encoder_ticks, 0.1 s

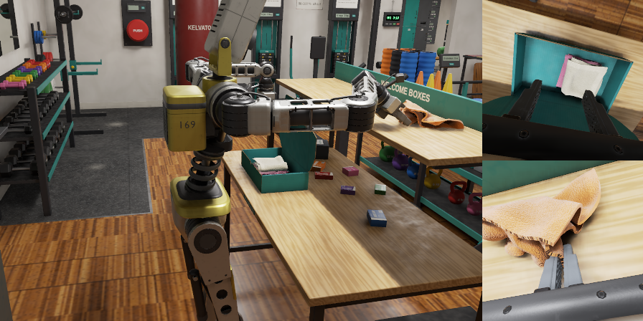R joints 92 18 -84 81 -136 74 67, 649 -51 395, 79 -1 -62, -1 -100 1, 6. L joints 70 95 -68 105 92 -92 11, 331 487 285, 0 0 -100, 0 100 0, 59. Torso joints 483. Base. Camera -219 -1322 750, 23 92 -33, 97 -24 2
3096,2252,1091,2970,497,2894,2816,6,2847,3129,1269,3248,3094,1006,2170,59,483,0,0,2048

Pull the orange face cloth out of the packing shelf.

3096,2252,1091,2969,497,2894,2816,0,2846,3129,1269,3248,3094,1006,2170,59,483,0,0,2048
